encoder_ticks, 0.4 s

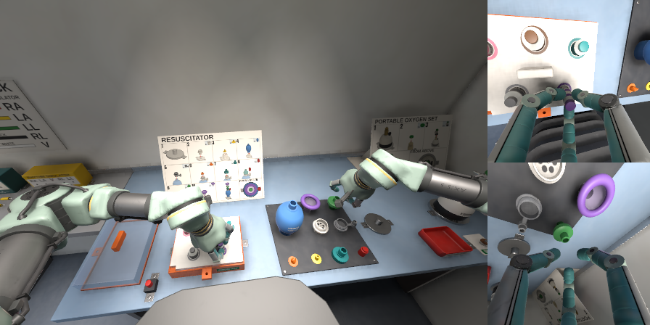R joints 77 75 -84 125 -155 95 -157, 475 -418 145, 46 -21 -87, 89 8 45, 31, tips 0 -24 147, 20 12 146, -20 12 147. L joints 76 27 -90 131 -144 100 12, 364 26 94, 12 -21 -97, 47 -85 24, 14, tips 0 14 146, 12 -7 146, -15 -8 146. Torso joints 377. Base. Camera 110 -13 616, 77 -9 -63, -12 -99 0
2928,2898,1092,3469,287,3134,267,31,0,-24,147,20,12,146,-20,12,147,2914,2355,1029,3537,413,3186,2184,14,0,14,146,12,-7,146,-15,-8,146,377,0,0,2048

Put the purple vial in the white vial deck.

2928,2897,1092,3469,287,3134,267,31,0,-24,147,21,12,146,-20,11,147,2913,2334,1003,3510,408,3198,2176,0,0,10,144,7,-4,144,-10,-5,143,377,0,0,2048
